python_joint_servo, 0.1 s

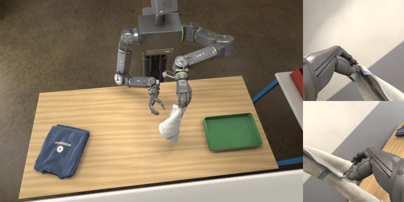R joints 25 18 -44 120 -38 -66 145, 565 -51 358, 82 57 0, 57 -82 0, 32, tips 13 17 105, 18 62 105, 4 62 105, -11 62 102, -23 64 92. L joints 119 25 -98 97 32 -67 86, 645 19 586, 74 -5 -67, -66 5 -75, 1, tips 13 -29 105, 18 -42 106, 2 -42 107, -12 -41 104, -23 -39 92. Torso joints 816. Base. Camera 967 -158 1320, -44 6 -90, 10 99 1
right.servo_j([0.437, 0.320, -0.774, 2.103, -0.664, -1.148, 2.524])
right.gripper.move(0.032)
right.move_thumb(0.013, 0.017, 0.105)
right.move_index(0.018, 0.062, 0.105)
right.move_middle(0.004, 0.062, 0.105)
right.move_ring(-0.011, 0.062, 0.102)
right.move_little(-0.023, 0.064, 0.092)
left.servo_j([2.072, 0.429, -1.703, 1.692, 0.559, -1.175, 1.503])
left.gripper.move(0.001)
left.move_thumb(0.013, -0.029, 0.105)
left.move_index(0.018, -0.042, 0.106)
left.move_middle(0.002, -0.042, 0.107)
left.move_ring(-0.012, -0.041, 0.104)
left.move_little(-0.023, -0.039, 0.092)
torso.move(0.816)
base.move(0.000, 0.000, 0.000)

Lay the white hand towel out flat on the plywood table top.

right.servo_j([0.473, 0.271, -0.782, 2.030, -0.673, -1.133, 2.527])
right.move_thumb(0.013, 0.017, 0.104)
left.servo_j([2.071, 0.429, -1.703, 1.692, 0.558, -1.175, 1.504])
left.gripper.move(0.000)
left.move_thumb(0.019, -0.069, 0.081)
left.move_index(0.014, -0.018, 0.092)
left.move_middle(0.005, -0.027, 0.098)
left.move_ring(-0.011, -0.039, 0.102)
